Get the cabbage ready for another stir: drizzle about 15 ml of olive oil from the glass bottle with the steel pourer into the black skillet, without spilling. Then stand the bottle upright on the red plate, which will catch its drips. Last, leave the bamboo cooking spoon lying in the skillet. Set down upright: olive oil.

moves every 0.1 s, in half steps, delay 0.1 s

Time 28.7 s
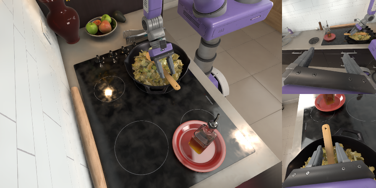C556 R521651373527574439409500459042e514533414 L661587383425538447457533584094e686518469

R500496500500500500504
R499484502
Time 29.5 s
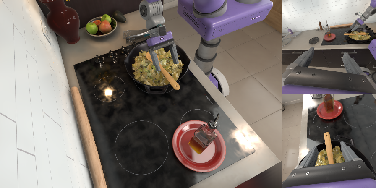C556 R519634372527575439409499459074e524520424 L661587383425538447457533584094e686518469

R484438466501500498506
R489458476
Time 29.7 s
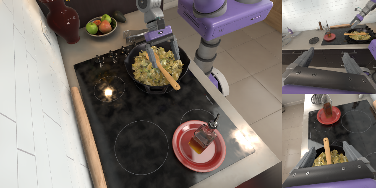C556 R517625368527575439409499459088e528516429 L661587383425538447457533584094e686518469

R494476487
hold
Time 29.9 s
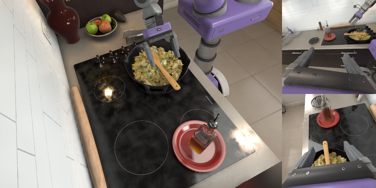C556 R516620365527575440409500459094e530514431 L661587383425538447457533584094e686518469

hold
hold
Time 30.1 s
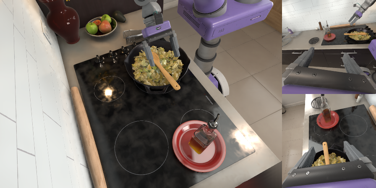C556 R516619365527575440409500459094e531514431 L661587383425538447457533584094e686518469

hold
hold
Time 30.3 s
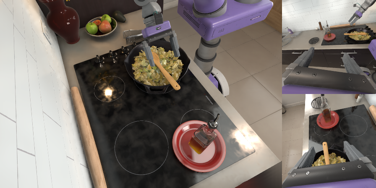C556 R516619365527575440409500459094e531514431 L661587383425538447457533584094e686518469

R501502498
hold
